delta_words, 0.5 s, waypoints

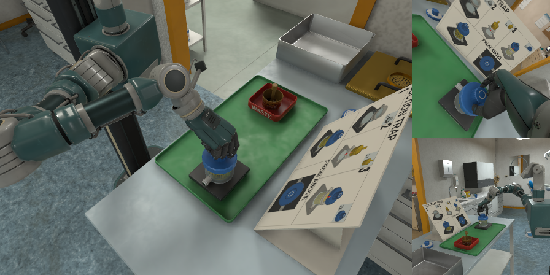R 12 544 404, 0 100 0, 90 0 -44, 27, tips 15 18 125, 15 77 125, 7 43 74, -9 40 65, -21 39 59. Camera 662, -3 77 63, 100 4 0

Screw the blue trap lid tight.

R right 1 near 1 ccw 22 tipright 1 close 22t501517497i502483497m500500497r500500498l500500497
